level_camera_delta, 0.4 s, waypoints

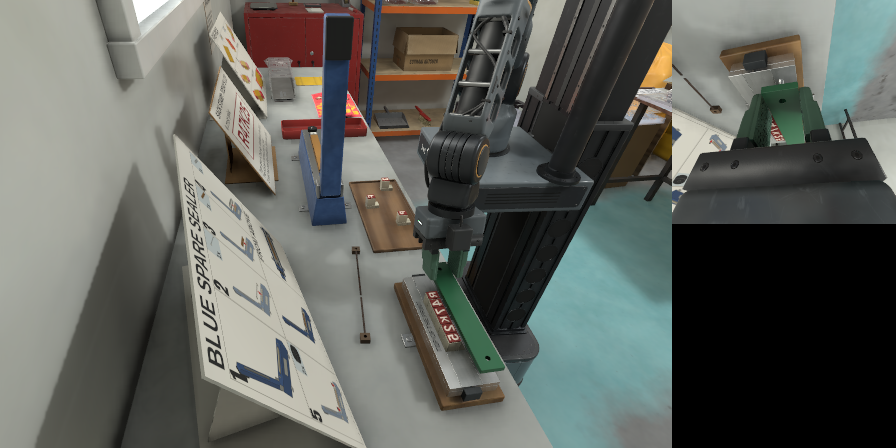R 193 435 459, 3 98 -21, 99 0 16, 34. Base. Camera 511, 2 61 79, 100 -3 0

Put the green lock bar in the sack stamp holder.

R500508500500500500466 B500500500
